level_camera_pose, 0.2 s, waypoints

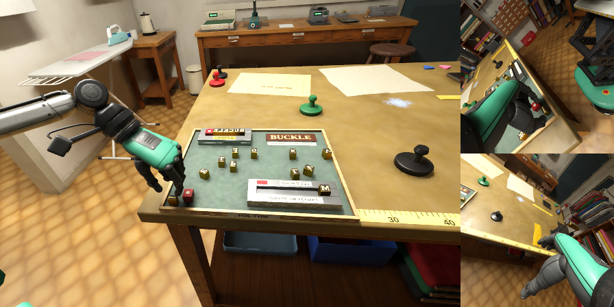R 528 58 42, 0 100 0, 43 0 90, 96, tips 15 -12 123, 21 106 124, 4 106 125, -13 107 122, -28 104 102. L -158 344 317, 0 100 0, -96 0 27, 17, tips 15 -24 124, 15 -69 125, 7 -44 74, -10 -40 66, -22 -39 59. Base. Head 26 31. Camera 401, -4 62 78, 100 7 0
R632514260500600500543500590096t500500500i500500500m500500500r500500500l500500500 L461586329500600500404500527017t500500500i500500500m500500500r500500500l500500500 B500500500 E500500

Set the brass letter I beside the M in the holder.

R632515260 L461587329500600500404500528017
